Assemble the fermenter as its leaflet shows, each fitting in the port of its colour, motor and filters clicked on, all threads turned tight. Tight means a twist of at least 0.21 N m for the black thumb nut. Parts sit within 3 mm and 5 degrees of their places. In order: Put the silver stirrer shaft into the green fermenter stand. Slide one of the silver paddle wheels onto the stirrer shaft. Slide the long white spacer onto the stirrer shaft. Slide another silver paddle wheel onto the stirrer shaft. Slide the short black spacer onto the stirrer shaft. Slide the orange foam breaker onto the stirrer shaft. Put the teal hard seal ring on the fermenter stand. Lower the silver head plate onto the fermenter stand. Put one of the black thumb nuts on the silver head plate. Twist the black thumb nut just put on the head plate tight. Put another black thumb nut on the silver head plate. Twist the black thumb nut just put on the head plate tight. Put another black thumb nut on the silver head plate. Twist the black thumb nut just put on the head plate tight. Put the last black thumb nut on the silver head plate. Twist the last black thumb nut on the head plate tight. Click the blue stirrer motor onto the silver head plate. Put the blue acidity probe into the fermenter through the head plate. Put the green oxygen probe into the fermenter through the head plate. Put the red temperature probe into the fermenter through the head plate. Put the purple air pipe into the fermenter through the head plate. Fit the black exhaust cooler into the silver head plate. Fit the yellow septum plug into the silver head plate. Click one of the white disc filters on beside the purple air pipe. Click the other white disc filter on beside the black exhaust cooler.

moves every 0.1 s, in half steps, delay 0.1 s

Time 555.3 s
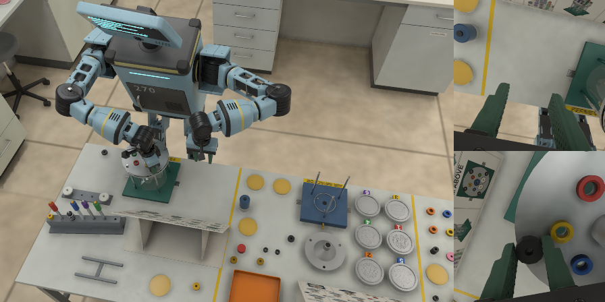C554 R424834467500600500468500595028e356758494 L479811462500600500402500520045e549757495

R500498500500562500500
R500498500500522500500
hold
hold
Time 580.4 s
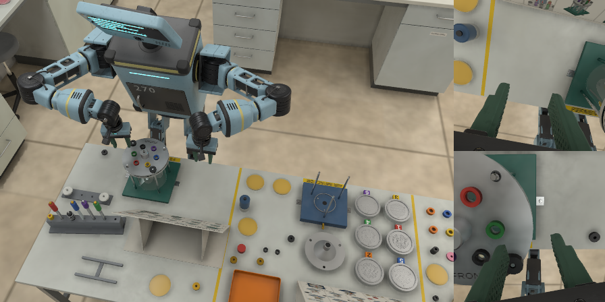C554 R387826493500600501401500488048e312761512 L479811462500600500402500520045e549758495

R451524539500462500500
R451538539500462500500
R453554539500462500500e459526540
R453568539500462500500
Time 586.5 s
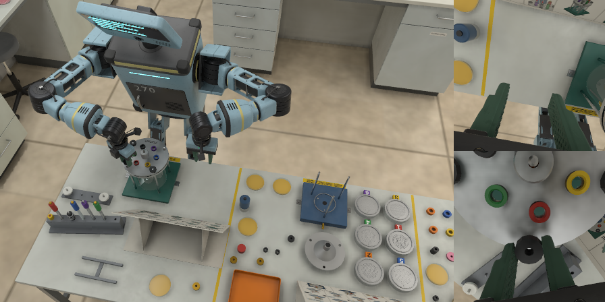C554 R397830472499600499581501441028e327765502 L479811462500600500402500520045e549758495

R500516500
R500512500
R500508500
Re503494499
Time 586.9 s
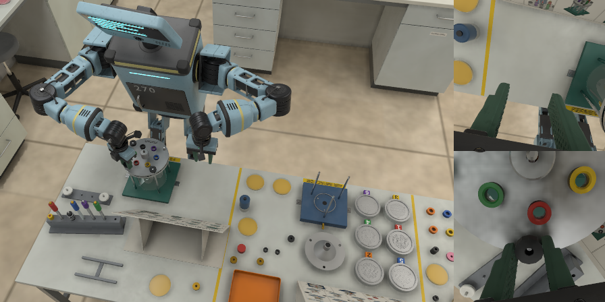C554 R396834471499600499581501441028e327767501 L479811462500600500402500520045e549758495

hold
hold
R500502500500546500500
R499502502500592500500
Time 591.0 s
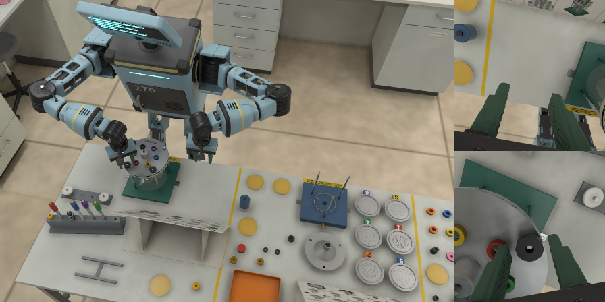C554 R397832472499600500415499447042e328764502 L479811462500600500402500520045e549757495

R499500497500390500500
R500500500500392500500
R502500501500392500500e500502500
R500500500500390500500
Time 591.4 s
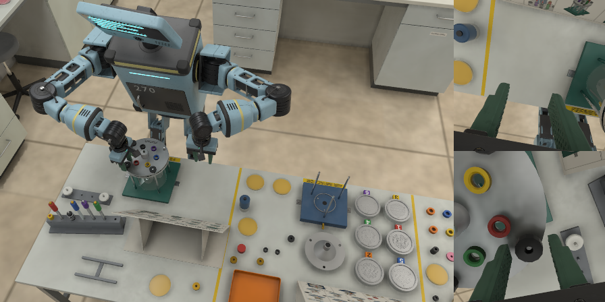C554 R396833472498600500481500402042e328765501 L479811462500600500402500520045e549758495

R500500500500390500500
R500500500500392500500e497504501
R500500500501392498500
R500500500501392498500
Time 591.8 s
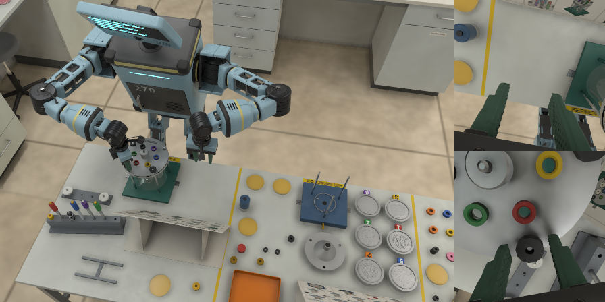C554 R397833472498600500567501426042e327766501 L479811462500600500402500520045e549757495

R500500500500390500500e498502499
R500500500500390500500
R500500500500390500500
R501498498498390499500e499500502
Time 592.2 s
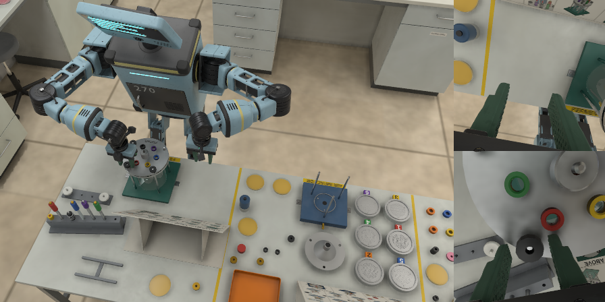C554 R397833472499600500600501499042e327768501 L479811462500600500402500520045e549758495

R500500500500392500500
R500502500501392498500
R500506500501398498500e498504499
R500504500500436500500
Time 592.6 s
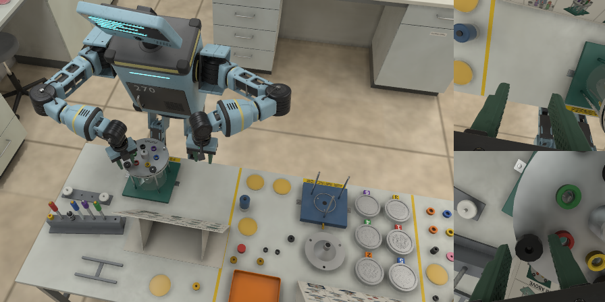C554 R397833472500600500570500572042e326768502 L479811462500600500402500520045e549758495

R502504501
R500504500500496500500
hold
hold
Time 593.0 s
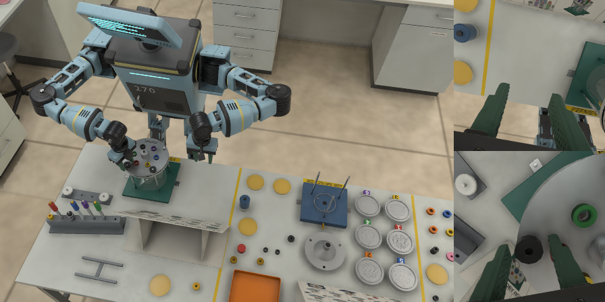C554 R397834472500600500554501584042e327768501 L479811462500600500402500520045e549758495

R500502500500502500477
hold
R498502499
hold
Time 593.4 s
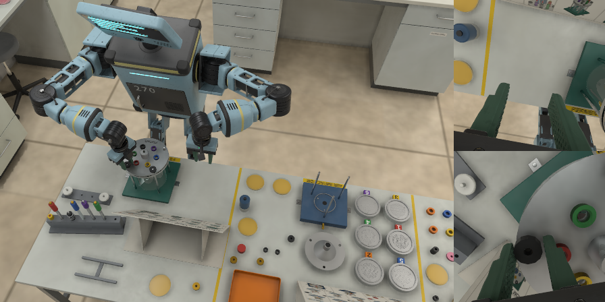C554 R397834471500600500555500584028e327768501 L479811462500600500402500520045e549758495

R499502502500508500500
R499502502500546500500
R499502502500586500500
R499502502500606500500e503496499
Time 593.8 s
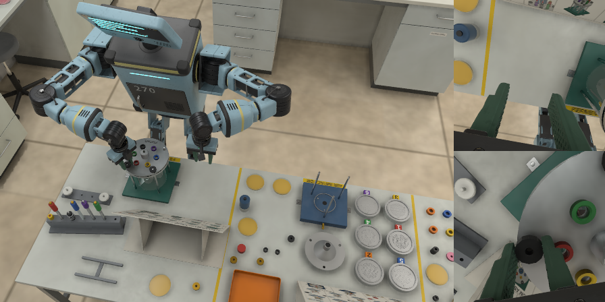C554 R397834471500600499573501568028e326769501 L479811462500600500402500520045e549758495

R499502502502610501500
R499500502502610501500
R499500502500610500500e503496499
R499500502500608500500
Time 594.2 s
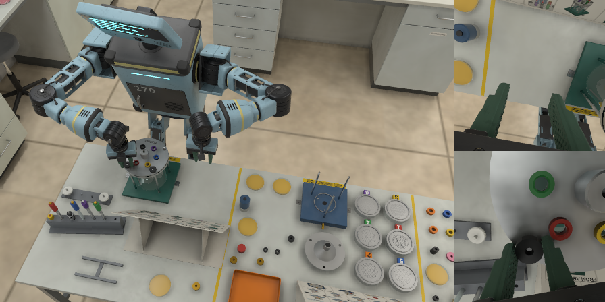C554 R397834471499600499600501493028e327768501 L479811462500600500402500520045e549758495

R499500502502608501500
R499500502502610501500e504494500
R499500502499610502500
R500500500501608503500
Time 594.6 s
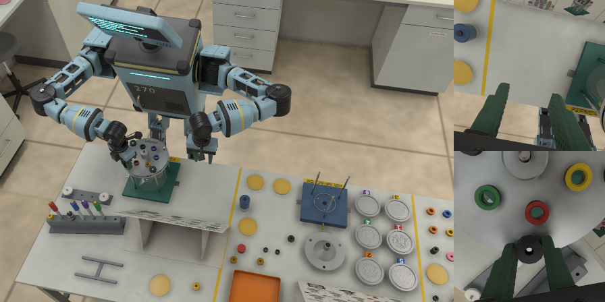C554 R396834471499600499563500422028e327767501 L479811462500600500402500520045e549757495

R500500500502610501500e504496497
R500500500500610500500
R500500500500608500500
R500500500500610500500e502492501
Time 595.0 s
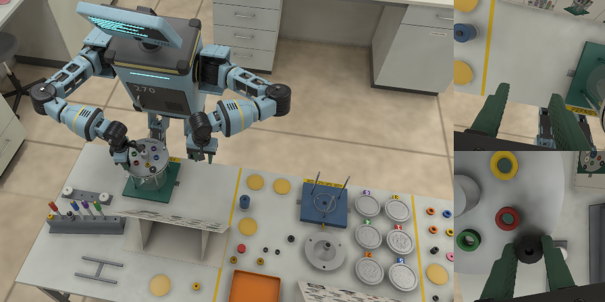C554 R396834472498600500486500401028e327766501 L479811462500600500402500520045e549758495

R500500500500610500500
R500500500500610500500
R500500500500610500500e503494499
R500500500500610500500
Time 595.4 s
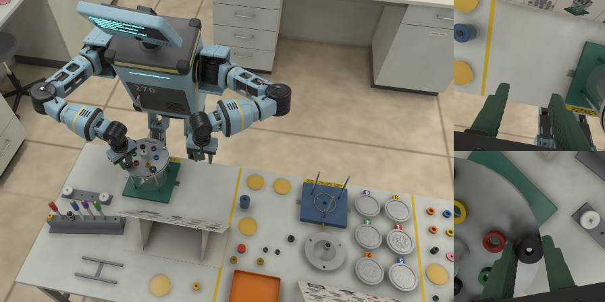C554 R396834472499600501418499443028e328765501 L479811462500600500402500520045e549758495

R500500500500610500500
R500500500500610500500e502492501
R500500500502608501500
R500500500500610500500
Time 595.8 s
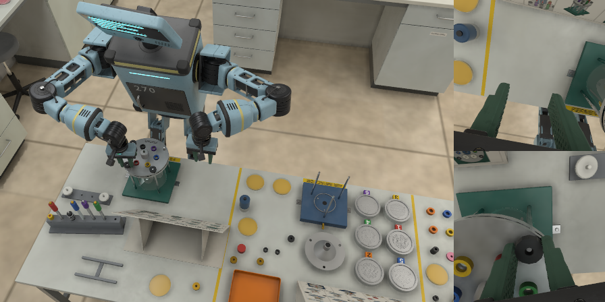C554 R397834472500600501402499522028e328764502 L479811462500600500402500520045e549757495

R500500500499610502500e503490499
R500500500501610503500
R500500500500608500500
R500498500500610500500e502488501
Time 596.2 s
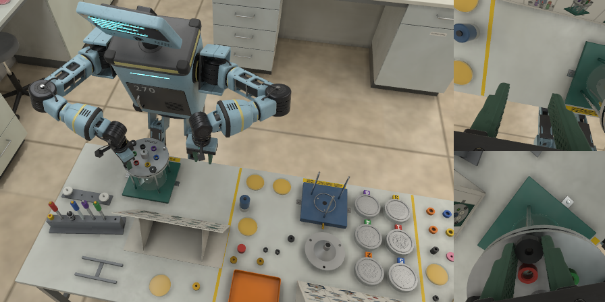C554 R397834472500600500450500587028e328762502 L479811462500600500402500520045e549758495

R500498500502602501500
R500498500500564500500
hold
hold
